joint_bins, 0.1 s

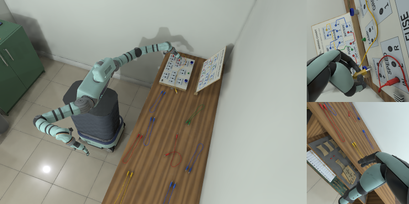R joints -62 56 99 122 132 -88 15, 244 -550 192, -1 -15 -99, 100 -1 -1, 81, tips 13 -10 103, 18 89 104, 3 90 105. L joints 53 78 -8 52 97 -58 -62, 651 676 120, 42 59 -69, -81 58 0, 1, tips 13 -28 91, 16 -45 93, 5 -38 52. Torso joints 119. Base. Camera 797 -927 1615, -13 55 -83, 95 31 6

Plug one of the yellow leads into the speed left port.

128 128 128 128 128 128 128 255 128 128 128 128 128 128 128 128 128 127 128 128 128 128 129 128 0 128 131 130 127 126 131 128 128 128 128 128 128 128
